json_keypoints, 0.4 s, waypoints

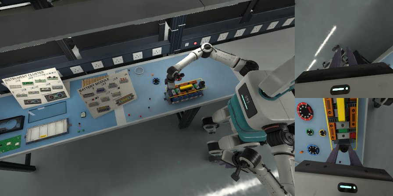R 562 -259 883, -1 0 -100, -3 100 0, 39. L 333 341 1064, 0 0 -100, 88 -48 0, 22. Base. Camera 734 422 2004, 1 -48 -87, -100 3 -3
{"right": {"points": [562.9, -258.8, 1003.0, 563.0, -288.8, 883.1, 561.3, -229.5, 883.0]}, "left": {"points": [333.4, 341.6, 1184.4, 352.1, 331.1, 1064.4, 314.7, 351.3, 1064.3]}, "base": [0.0, 0.0, 0.000]}

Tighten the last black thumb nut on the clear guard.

{"right": {"points": [562.9, -258.7, 1003.1, 562.5, -278.7, 883.2, 561.8, -239.4, 883.0]}, "left": {"points": [333.5, 341.6, 1184.4, 352.1, 331.1, 1064.4, 314.8, 351.3, 1064.3]}, "base": [-0.1, 0.0, 0.000]}
